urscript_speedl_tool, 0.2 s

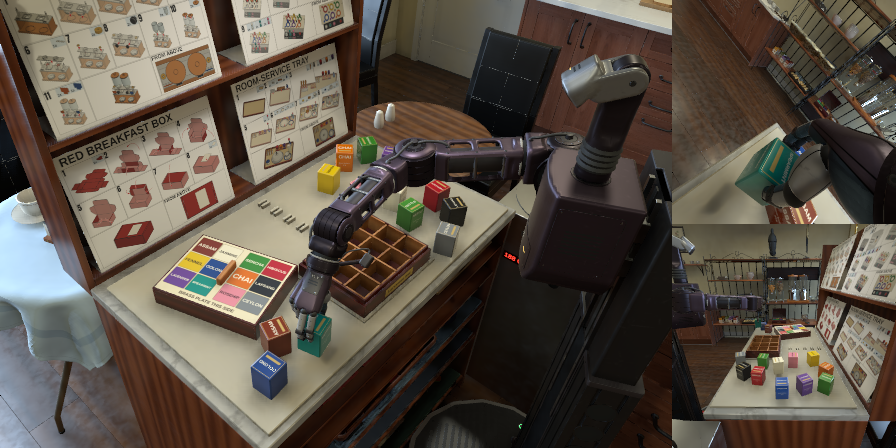R -16 860 721, -1 100 0, -44 0 -90, 47, tips 13 10 105, 20 69 106, 5 70 105, -8 35 48, -18 35 44. Base. Camera 994, 2 64 77, 100 -3 0

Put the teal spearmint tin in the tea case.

speedl(in_tool([0.021, -0.193, -0.107, -0.01, 0.03, 0.19]), a=5)
rq_move(155)
set_thumb([0.000, 0.000, 0.000])
set_index([0.000, 0.000, 0.000])
set_middle([0.000, 0.000, 0.000])
set_ring([0.000, 0.000, 0.000])
set_little([0.000, 0.000, 0.000])
set_base([0.000, 0.000, 0.00])
